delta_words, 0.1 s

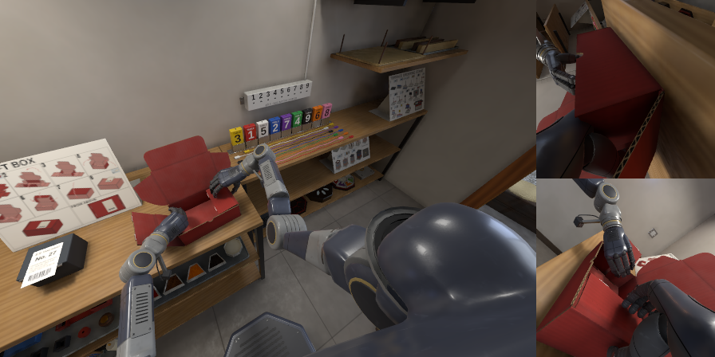R -184 577 472, -40 92 3, -83 -35 -44, 57, tips 15 11 124, 21 84 126, 4 82 125, -12 82 122, -27 84 109. L -365 607 373, -55 44 71, -79 1 -61, 0, tips 10 -40 122, 20 -52 124, 3 -53 126, -12 -54 121, -28 -50 109. Base. Head -28 46. Camera 1475, 0 72 69, 100 0 0

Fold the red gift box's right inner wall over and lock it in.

R left 3 down 12 away 2 tipaway 7 tipright 6 close 5t500506500i500497500m500500500r500495500l500495500 L right 1 down 15 away 1 tipaway 1 tipleft 1t508472486i499515493m502510495r501503498l500499500 B500500500
